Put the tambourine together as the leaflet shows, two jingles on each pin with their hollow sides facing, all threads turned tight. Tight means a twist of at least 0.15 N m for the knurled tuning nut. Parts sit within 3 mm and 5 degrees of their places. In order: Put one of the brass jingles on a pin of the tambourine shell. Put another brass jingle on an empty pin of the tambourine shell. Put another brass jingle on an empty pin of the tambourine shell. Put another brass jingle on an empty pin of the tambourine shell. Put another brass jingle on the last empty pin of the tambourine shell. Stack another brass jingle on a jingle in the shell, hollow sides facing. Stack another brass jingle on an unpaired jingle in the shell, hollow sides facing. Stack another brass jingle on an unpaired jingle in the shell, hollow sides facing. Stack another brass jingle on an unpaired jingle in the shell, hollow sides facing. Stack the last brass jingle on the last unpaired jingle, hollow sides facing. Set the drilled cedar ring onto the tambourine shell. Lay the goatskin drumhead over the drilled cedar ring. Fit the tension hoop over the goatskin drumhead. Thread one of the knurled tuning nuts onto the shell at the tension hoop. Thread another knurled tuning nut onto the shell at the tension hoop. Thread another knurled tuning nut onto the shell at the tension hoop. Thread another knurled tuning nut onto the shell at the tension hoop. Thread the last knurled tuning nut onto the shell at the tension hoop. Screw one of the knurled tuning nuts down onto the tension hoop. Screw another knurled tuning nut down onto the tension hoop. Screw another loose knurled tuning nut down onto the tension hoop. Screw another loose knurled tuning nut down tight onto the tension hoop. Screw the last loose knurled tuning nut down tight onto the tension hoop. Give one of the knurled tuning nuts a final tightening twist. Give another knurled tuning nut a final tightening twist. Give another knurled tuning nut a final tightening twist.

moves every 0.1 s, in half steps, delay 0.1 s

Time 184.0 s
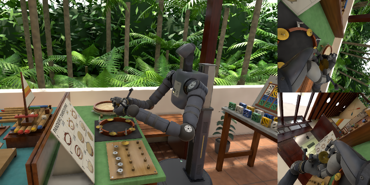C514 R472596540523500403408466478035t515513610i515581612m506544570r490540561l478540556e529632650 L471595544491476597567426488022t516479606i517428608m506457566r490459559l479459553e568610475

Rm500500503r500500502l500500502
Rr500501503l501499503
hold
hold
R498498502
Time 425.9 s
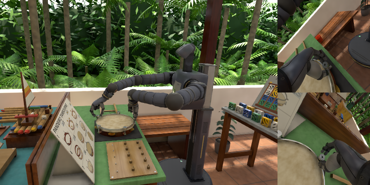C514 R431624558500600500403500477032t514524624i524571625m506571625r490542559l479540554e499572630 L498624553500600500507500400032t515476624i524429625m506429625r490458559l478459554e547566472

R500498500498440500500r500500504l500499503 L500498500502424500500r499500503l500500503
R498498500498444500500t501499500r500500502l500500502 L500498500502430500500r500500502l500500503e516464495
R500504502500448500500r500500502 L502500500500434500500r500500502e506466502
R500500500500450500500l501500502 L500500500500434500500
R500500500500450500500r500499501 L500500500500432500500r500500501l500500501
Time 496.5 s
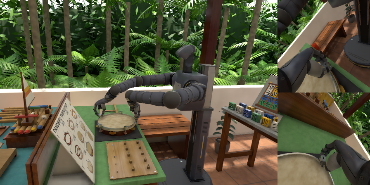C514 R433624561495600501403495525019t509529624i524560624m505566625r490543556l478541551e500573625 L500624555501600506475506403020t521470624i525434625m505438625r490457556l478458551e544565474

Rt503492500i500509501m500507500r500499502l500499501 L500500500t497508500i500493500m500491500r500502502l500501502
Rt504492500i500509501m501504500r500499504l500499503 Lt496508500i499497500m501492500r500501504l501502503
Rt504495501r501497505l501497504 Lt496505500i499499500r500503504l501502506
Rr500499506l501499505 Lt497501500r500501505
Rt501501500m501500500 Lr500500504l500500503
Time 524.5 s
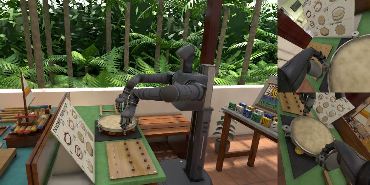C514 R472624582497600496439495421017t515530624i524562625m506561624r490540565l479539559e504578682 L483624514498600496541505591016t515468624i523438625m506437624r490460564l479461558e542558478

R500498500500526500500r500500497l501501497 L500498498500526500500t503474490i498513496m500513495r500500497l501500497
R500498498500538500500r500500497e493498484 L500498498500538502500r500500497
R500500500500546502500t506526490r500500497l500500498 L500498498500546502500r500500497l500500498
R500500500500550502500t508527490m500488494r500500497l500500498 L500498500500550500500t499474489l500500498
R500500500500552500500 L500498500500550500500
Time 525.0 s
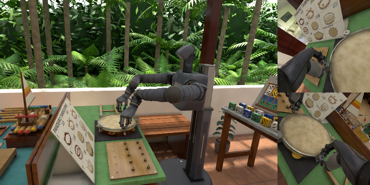C514 R473624581496600496420495440014t511532623i525561625m506561625r490540561l479540555e503579679 L483624514496600496563505577015t519468624i523438625m505439624r490461559l479461554e548558473

R500498500500550498500t510526490r500501497l500501498e486498457 L500500500500550500500t495474489i499514495m501511495r500499498l500499498
R500498500502548500500 L500498500500548500500
R500500500502542500500t514526490i496486495m499487494l500501498 L500498500500542500500t492475490l500499499
R500500500500534500500t516525490r499501499 L500498502500534502500t490476490r499498499l500499499e531498483
R500500500500520500500 L502498502500520502500t488476490m500509496
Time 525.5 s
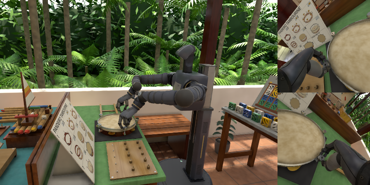C514 R473624581495600499402495480012t506534622i525560625m507560624r490541557l479541552e500580669 L483624514496600498590505543013t524467623i524437625m506440624r491460557l479460552e559559465

Rt511525491i497485495m499489496r500502499l500501500 L502498502500508500500
Lt487476490m500510495r500498500l500499500
R504508494500500498500t508519493i498491497m499492497
Rt508515494i498493497m499496498 Lt486477490m501512494
Rt508512496i498494498m500498499
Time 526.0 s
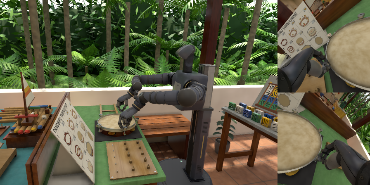C514 R472623583494600499401494490000t509540621i524555624m506552622r490543556l478542551e499579667 L483624514495600498594506535012t522465623i525438625m505438625r490457556l478458551e561559464

R500500498500500500500t508509497i499495498m500499499
Lt485478489
hold
hold
R500500500500500500500
hold
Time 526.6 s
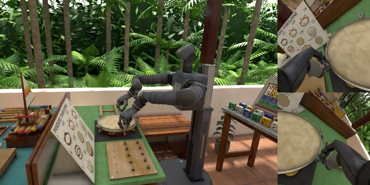C514 R472623583494600499401494491000t509540622i523555624m506553622r490543556l478542551e499579666 L483624514495600498593506535013t521466623i525439625m505438625r490457556l478458551e561559464

Li498512496
hold
Lt488478490i497511496
Rt507506498i499498499m500501500r499500501 Lt495490497i498505499m500506498
Rt506496501i500506501m500509502r499500503l501498503 Lt500501500i500499500m499500500
Rt505486503i501512501m501516503r500498508l500499505 Lt500502500i500498500m500498500
Rt505483503i501513502m501516503r500498505l501498506 Lt499503500i500497500m500497500
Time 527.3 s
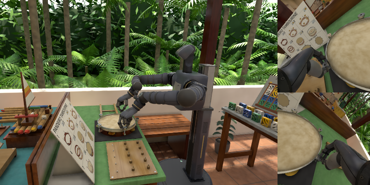C514 R472623583494600499401494491002t510539622i523556624m506555623r490543557l478541552e499579667 L483624514495600498594506535014t522467623i525438625m505438625r490457556l478458551e561559464

Rt505483502i500512501m500510501r500499503 Lt499504500i500497500m501496500
R502502498t504487501i500506500r500500502l501499503 Lt497508501i500493500m501493500r500502502l500501502
Rt501496500r500500502l500500502 Lt495507501i499493500r500501503l501502503
Rt499501500r500500502 Lt495505501i499496500r500502506l501502506
Rt499503500r500500502l500500501 Lr500501505l500500504
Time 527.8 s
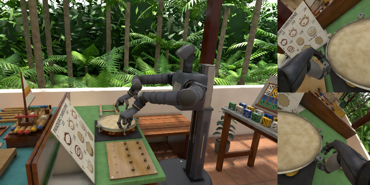C514 R472623582494600499401494491037t516519624i524572625m506571625r490541564l479539559e499579666 L483624514495600498594505534030t519475624i525430625m506430625r490458558l478459553e561559464

Lt498501500r500500504l500500503
Lr500500502l500500502
Lr500500502
L500500500500492500500t499501500
Rr500499500 L500500502500480500500r500501501l501500501
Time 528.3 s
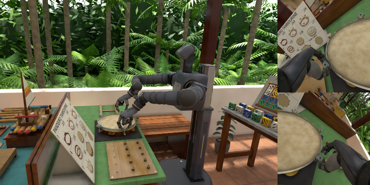C514 R472623582494600499401494491035t516522624i524572625m506571625r490541566l478539560e499579667 L483624514495600498594505534034t516477624i524429625m506428625r490459564l478460558e561559464

L498500502500462500500r500501501
L498502502500444500500l500501501
R500504498500490498500 L498502502500432500500r500500501e436494543
R502508496500474498500 L498500500500428500500
R504508496500456498500 L498500500500440500500
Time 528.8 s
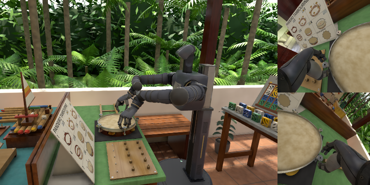C514 R472623582494600499401494488035t516522624i524572625m506571625r490540566l479539560e499579667 L482624514496600497572505569034t515478624i524429625m506428625r490460566l478461560e550558470

R504504498500440498500 L500500502500458500500
R502502500500430500500e517492557 L500500502500474500500t504500500
R500502502498426500500 Lt505500500
R498502502498436500500 Lt507500500
R498500502498454500500 Lt507500501
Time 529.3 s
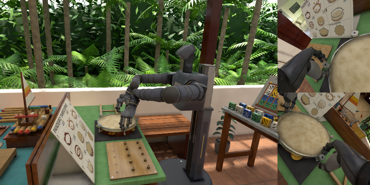C514 R473624581496600497426495432035t516522624i524572625m506571625r490540566l479539560e504579681 L483624514497600495543505590034t511477624i524429625m506428625r490460566l478461560e543559477

R498500500498474500500
Lt499500500
R500500500500498500500
hold
hold
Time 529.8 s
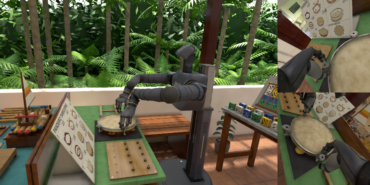C514 R472625581497600496439495421035t516522624i524572625m506571625r490540566l479539560e504578682 L482624514497600496544505590034t516477624i524429625m506428625r490460566l478461560e542559477

R502500500t499505500i500496500m500495500 L500500498t499496500i500505500m500504500
R504502498t499512500i500489500m500488500 Lt499489500i500512500m500511500
Rt500512500i500489500m500488500 L500500498t499489500i500512500m500511500
Ri500492500m500496500 Lt500490500i499506500m500510500
Rt501507497i499499499m500498498r500500499l500500499 Lt500499500m501500500
Rt502518493i498494497m500493496r500500497l501500497 Lt501488496i498507497m500504497r500500499l501500499
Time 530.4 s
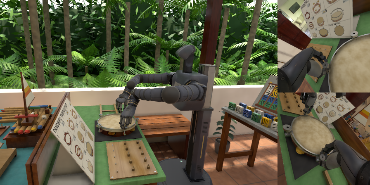C514 R473625581497600496439495421018t515530625i525563626m506562626r490540566l479539560e504579682 L482624514497600496544505590018t515471625i525438626m506438626r490460566l478461560e543559476

Rt504527488i497489495m499488493 Lt502478492i498512496m499509495r500500497l501500497
R500498498500502500500r500500497l501501497 L500502500500502500500t503473489i498514495m499512494
R500498498500512500500t504527489i498486495m500487494r500500497 L500500498500512500500t504472488i498515494r500500497l501500497
R498498498500526500500m500487495r500500497l500500498 L500500498500524500500t504471488i497516494m500514494r500500497l501499497
R498498498500538500500r500500497l500500498e493498484 L500500498500538500500r500500497e527494479
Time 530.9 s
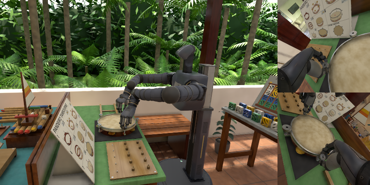C514 R473625581497600496436495423015t514532623i523563625m506562624r490540562l479540556e504579682 L482624514497600496547505588015t515468624i525439625m506439625r490460563l479461557e544559476

R500498498500546500500i498487496l500500498 L500500498500548500500r500500497l500500498
R498498500500550500500t508527489i498488496r500501497l500501498 L500500498500550500500t500471488r500500497l500500498
R500498500500552500500 L500500500500550500500t497472488m500511495l500500498
R500498500502550500500 L500500500500550500500e543496474
R500498500502548500500t512527489m500485493r500501499l500501498 L500500502500548502500t494473489i497517494m500509496r499499498l500499499
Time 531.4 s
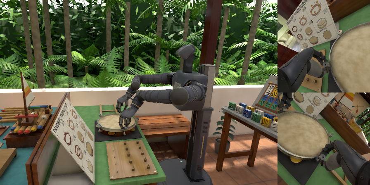C514 R473625581496600497410495456015t509532623i524561625m506563625r490540558l478541553e502580675 L483624513496600497579505561014t521468624i524438626m505442624r491460558l479460553e553559468

R498498500500544500500 L500500502500542502500t491473489
R500498500500536500500t515528489m499483492r500501499e491498468 L500498502500536500500t489474489i497518493m500507496r500499499l500499499
R500500502500520500500i498492497r499501499 L500498500500522500500t486475490r500498499l500499499
hold
Lt484476490m501505497
